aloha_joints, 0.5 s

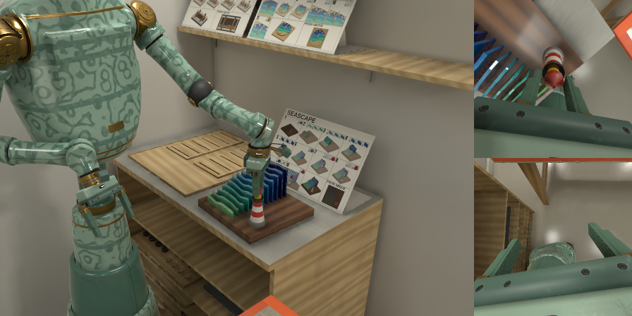R joints -30 7 -25 121 0 -76 50, 249 -142 1034, 49 -1 -87, -1 -100 0, 110. L joints 36 17 -33 61 64 -105 65, 495 236 1041, 0 0 -100, 22 -97 0, 37. Torso joints 640. Base. Camera 1094 -833 1707, -49 77 -41, 84 54 1
[0.627, 0.289, -0.577, 1.073, 1.117, -1.830, 1.132, 0.33, -0.527, 0.117, -0.442, 2.116, 0.006, -1.329, 0.871, 1.00, 0.640, 0.000, 0.000, 0.000]

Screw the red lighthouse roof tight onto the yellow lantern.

[0.648, 0.315, -0.638, 1.068, 1.161, -1.803, 0.683, 0.03, -0.527, 0.116, -0.443, 2.115, 0.003, -1.330, 0.872, 1.00, 0.640, 0.000, 0.000, 0.000]
